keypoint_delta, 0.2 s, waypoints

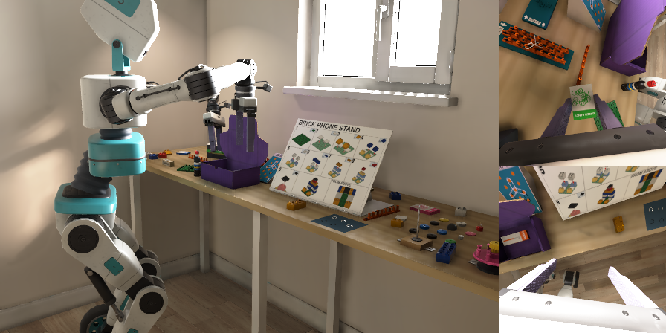R -15 282 1632, 0 100 0, 28 0 -96, 128. L -147 399 2170, 10 92 -38, -44 -30 -85, 54. Base. Camera 480, 0 21 98, 100 -1 0

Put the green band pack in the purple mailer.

R500500500 L481492470490486487462502481 B500500500
